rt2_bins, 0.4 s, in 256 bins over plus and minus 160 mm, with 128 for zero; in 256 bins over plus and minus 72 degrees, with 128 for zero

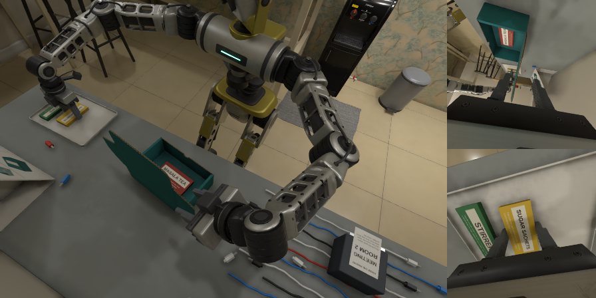R 487 -468 868, 0 0 -100, -14 99 0, 54. L 556 195 1091, -3 -77 -64, 100 -3 -1, 46. Base. Camera 684 328 1579, -49 -26 -83, -57 82 8

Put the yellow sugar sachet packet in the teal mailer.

0 128 129 138 128 128 128 147 128 128 128 128 128 128 149 128 128 128
